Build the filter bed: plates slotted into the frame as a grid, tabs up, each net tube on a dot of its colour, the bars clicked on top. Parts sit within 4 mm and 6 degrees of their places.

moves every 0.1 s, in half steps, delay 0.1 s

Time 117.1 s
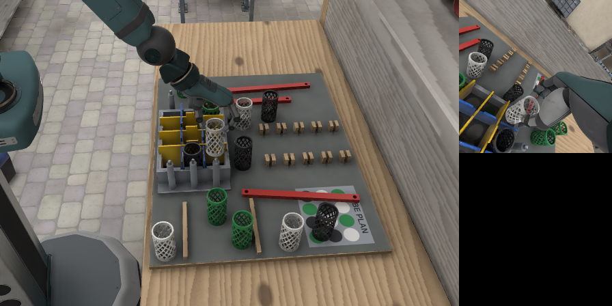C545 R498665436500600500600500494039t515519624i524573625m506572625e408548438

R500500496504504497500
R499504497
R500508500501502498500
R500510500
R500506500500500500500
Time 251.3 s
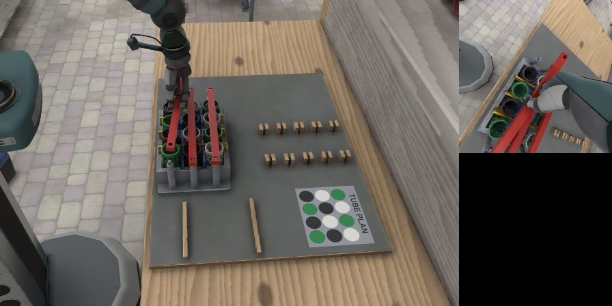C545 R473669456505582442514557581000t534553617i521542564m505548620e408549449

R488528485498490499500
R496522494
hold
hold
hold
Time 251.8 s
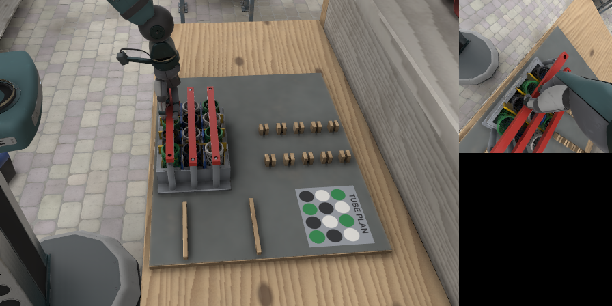C545 R470673452511581442506558581000t534553617i521542564m505548620e407549448

hold
R500500500
R498502499501500498500
R497502501502500496500
R499502502502500496500
R499502502502502496500
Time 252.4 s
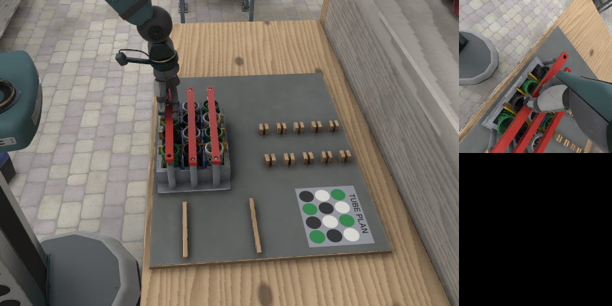C545 R470674452512581442507558582000t534553617i521542564m505548620e407548448

R500504500
R500506500501500498500
R500510500
R500510500
R500510500
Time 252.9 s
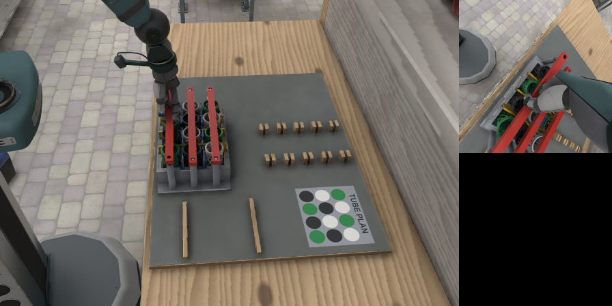C545 R470675453514581442509557582000t534553617i521542564m505548620e407549448

R500510500
R498510499
R498510499
R500510500
R500510500
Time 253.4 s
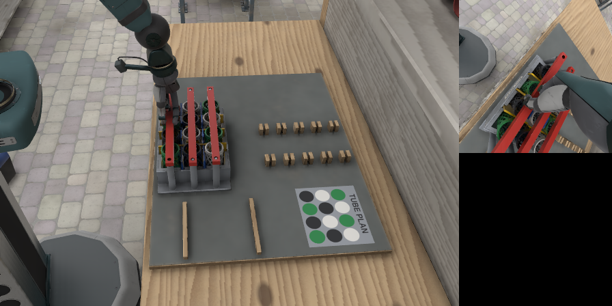C545 R469678453514581442509557582000t534553617i521542564m505548620e409550448

R500510500
hold
hold
hold
R500500500
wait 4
Rt503490504
Rt503491504
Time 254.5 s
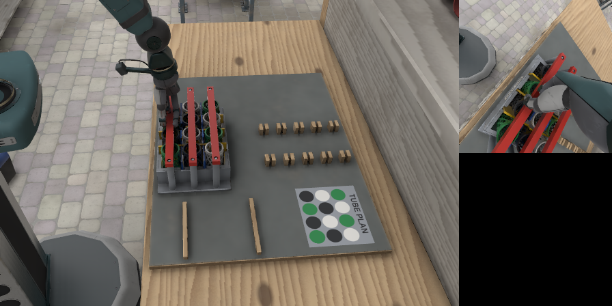C545 R470680453513581442509557582000t534553617i521542564m505548620e411550448

Rt503491504
Rt503494501
R498500499t503500499
Rt503502499
Rt503504498
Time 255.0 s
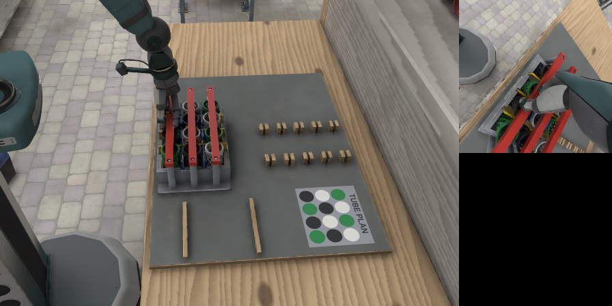C545 R470680453514581442509557582000t538543621i521542564m505548620e411550448

hold
Rt502502499
Rt502501499
Rt502501499
hold
R498496499t506500499
R500476500
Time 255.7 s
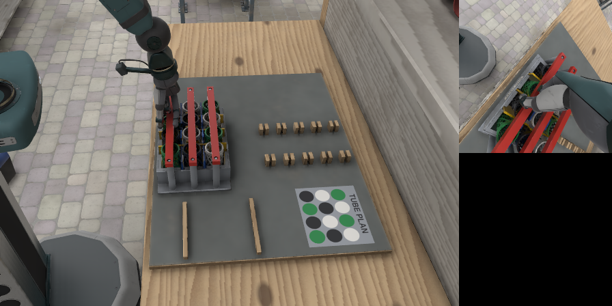C545 R470680453514581442509557582000t543547618i521542564m505548620e411550448

R503458499501504498500
R509454500503516495500t502502499
R517464502506526492500t500505498
R523480503509532491500t499507497
R525492504509534491500t498507497
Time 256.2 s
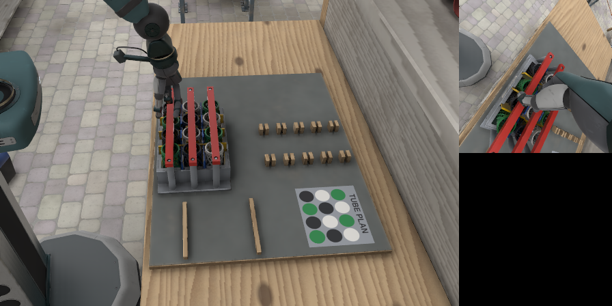C545 R471671453510582443519554582000t548549617i521542564m505548620e405547447

R523498503509534491500
R523500503510532489500t499503498
R521500502512532490500
R521498502512534490500
R524498501512534490500
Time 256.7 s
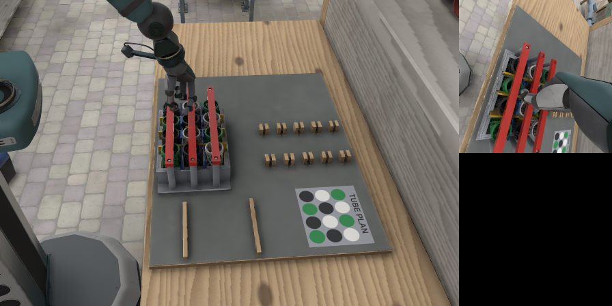C545 R477670454500586449548544576000t547556614i521542564m505548620e406548446

R524500501512532490500
R521500502514532489500
R521498502514532489500
R521498502514532489500
R521500502516532490500
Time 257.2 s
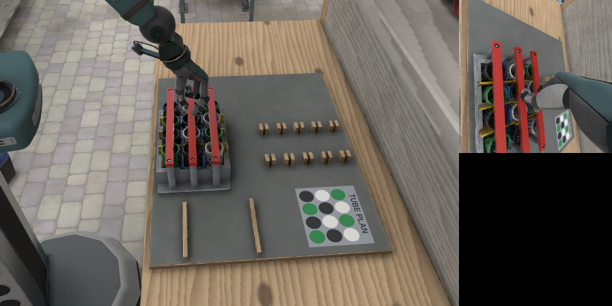C545 R483670455495592461573530561000t546556613i521542564m505548620e407548446

R520500501515530492500
R521498499516530490500
R522498500516530490500
R521500502518530491500
R520500501519530489500
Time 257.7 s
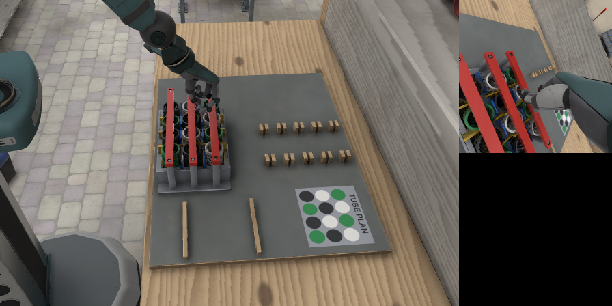C545 R489670456493597477590516541000t546556613i521542564m505548620e408549445

R521500499519530489500
R519500498518528491500
R518500500518526491500
R513500500514520494500
R509500500509514496500
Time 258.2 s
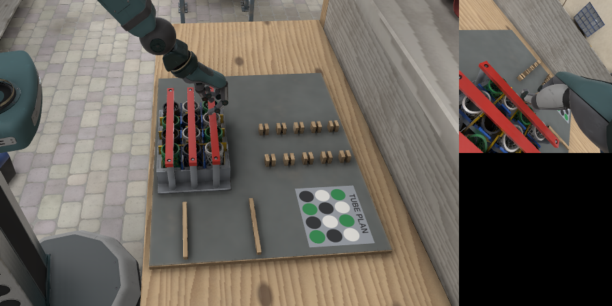C545 R494670457498600495599503516000t546556613i521542564m505548620e410550445

hold
R502500501501502498500
hold
hold
Rt500499500
Rt506504497i499496512m500506503
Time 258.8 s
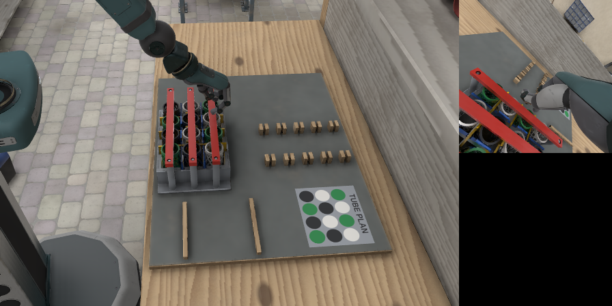C545 R496670457500600500599500510000t546556613i521542564m505548620e411550444

Rt515518487i501516544m499529510
Rt517533473i504564553m499570506
Rt505541466i506597526m500591485
Rt494534471i504584497m500574474
Rt491520483i502544482m501540475
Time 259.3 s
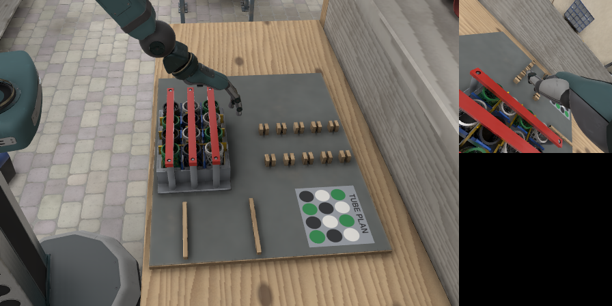C545 R496670457500600500599500510014t565591585i525613618m504626623e411550444

Rt495508493m500510492
Rt501498501i497496504m500493506
Rt499485510i491464522m499454521
Rt491470514i491433525m500411502
Rt478458510i495423515m502407464
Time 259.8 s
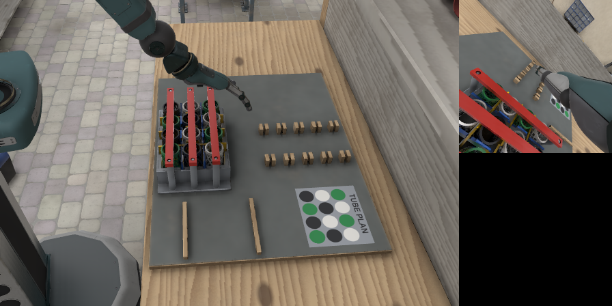C545 R496670457500600500599500510010t557596581i520620617m504623622e411550444

Rt467454497i499442502m503439453
Rt475468494i501471496
Rt484480496i500490498
Rt494494498i500496499m500499494
R500502500t498498498i500496499m500500495
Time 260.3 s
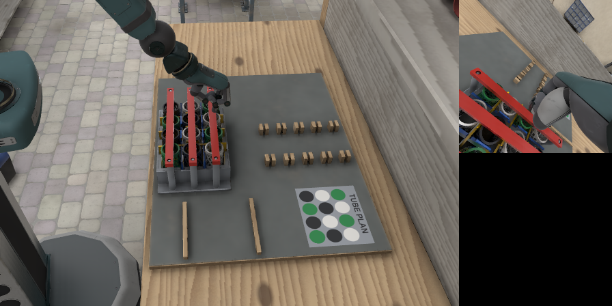C545 R496670457500600500599500510000t524546582i517551625m506543579e411550444

R499514497t498499498i500498499
R500530496
R502534496t498499500
R501530498i500499500
R498526499i500500501
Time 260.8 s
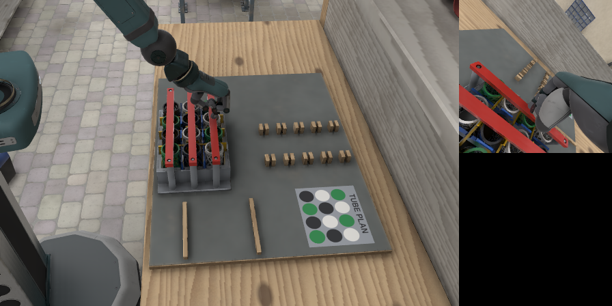C545 R496676456500600500599500510000t521545580i517548624m506543575e414552445

R498520499
R498526499
R498532499
R494532499i500503501
Ri499506502
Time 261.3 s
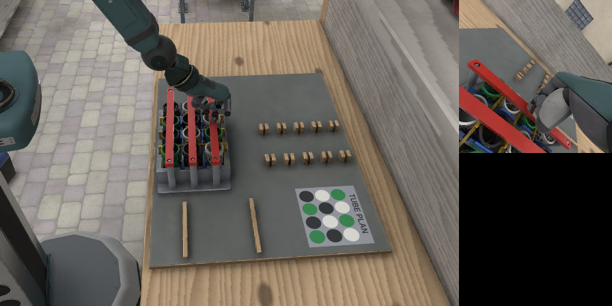C545 R497677456502600500599498510000t521543580i518543623m506543575e417554445

hold
Ri499507503
R494526499i499508503
R494508499
R487490498i498508503
R463480497i499507502
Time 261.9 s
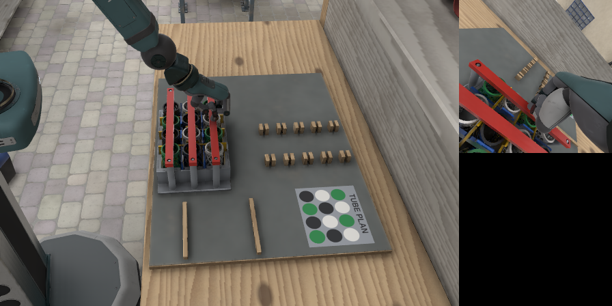C545 R496677456501600500600499510000t521544580i517547624m506543575e416553445

R438478493i500501500
R436496494i500498499
R451514495i500498500
R474524498i500501501
R492524498i500501500
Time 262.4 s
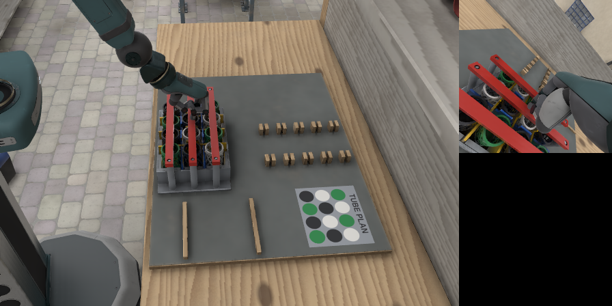C545 R482676455501600500599499510000t521544580i517547624m506543575e408549444

R498522499i500501500
R498528499
R498528499i499505502
hold
R494526499
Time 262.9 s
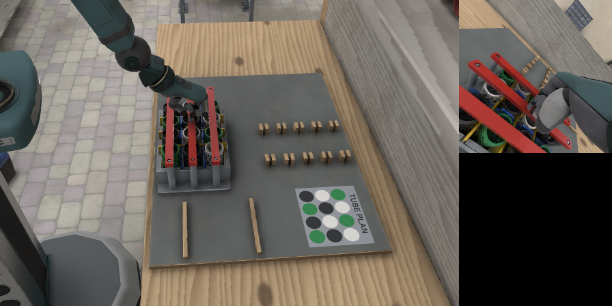C545 R483677455502600500599498510000t521543581i518544623m506543575e410550444

Ri499504501
R494524499i499505502
R495506497
R490488497
R466480496i499506502
R441480492i500503501
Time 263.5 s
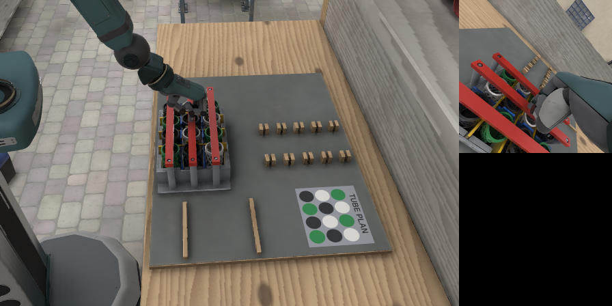C545 R481676455500600500599500510000t521544580i517548624m506543575e408549444

R437494492i500501500
R450512497i500498499
R474522498
R492524498i500498500
R498522499i500498499
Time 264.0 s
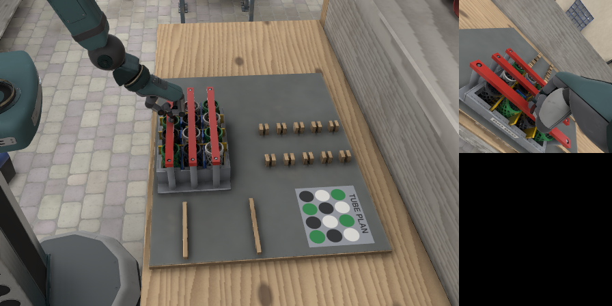C545 R469677454501600500599499510000t521544580i517547624m506543575e401546443

R496526498
R496526498i500502501
R496524500i499506502
R494524499
Ri499506502
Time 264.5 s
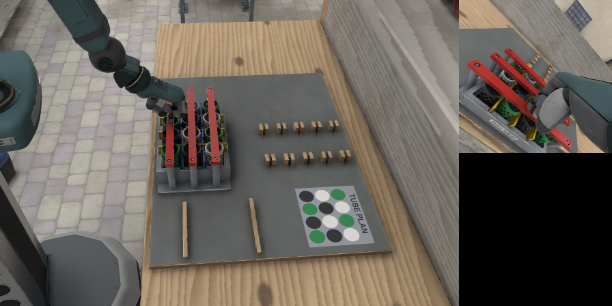C545 R470677454502600500599498510000t521543580i518544623m506543575e402546444

R494522499i499506502
R494506499i499507502
R494486499i499505502
R498458499i499505502
R501432498i500502501
R501424498i500499500
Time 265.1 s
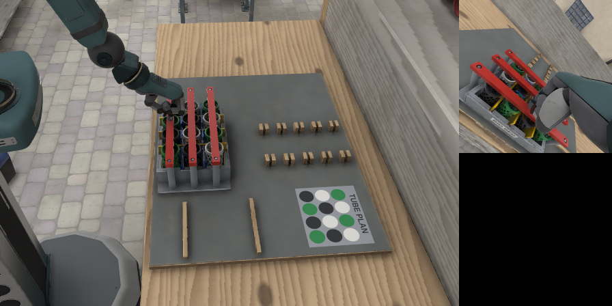C545 R469674454500600500599500510000t521544580i517549625m506543575e397544443

R500430500
R500444500
R500462500
R500480500
R502494501
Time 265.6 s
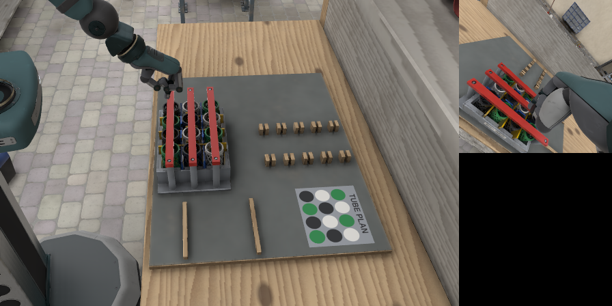C545 R468657454500600500599500510000t521544580i517547624m506543575e380541441

hold
hold
hold
Rt500500508i499509503m500500504
Rt498492529i498528505m499505522
Rt496468543i500542504m498529544
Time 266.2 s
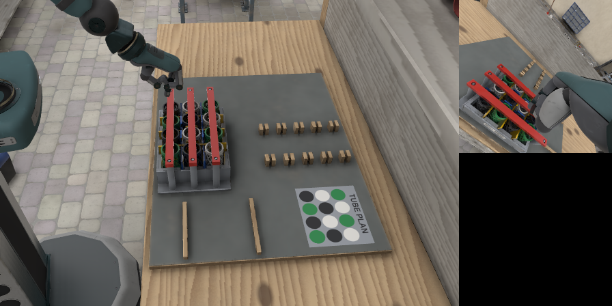C545 R469656454500600500599500510000t521544582i517548625m506543575e379541441

Rt495449535i504544500m498554545
Rt496453517i504536495m499553529
Rt498469501i504521496
Rt499487497m500519500
hold
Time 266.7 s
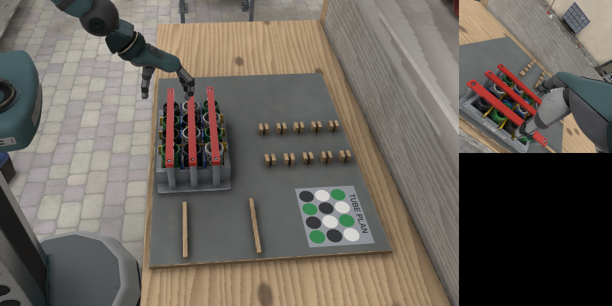C545 R469656454500600500599500510091t515493625i520601626m504597626e379541441

hold
Rt500499500
hold
hold
hold
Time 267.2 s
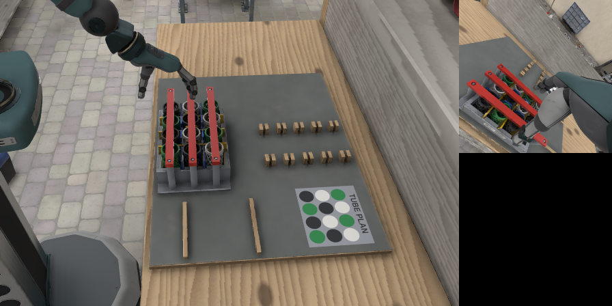C545 R469656454500600500599500510096t515488623i521606624m504607625e379541441

hold
hold
hold
hold
hold
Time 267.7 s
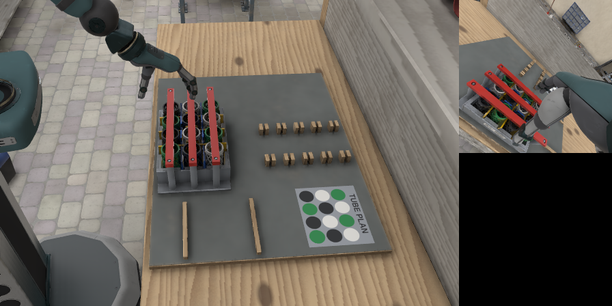C545 R469656454500600500599500510096t515488623i521606624m504607625e379541441

hold
hold
hold
hold
hold
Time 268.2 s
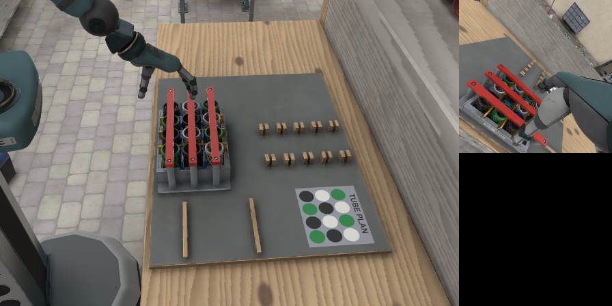C545 R469656454500600500599500510096t515488623i521606624m504607625e379541441

done
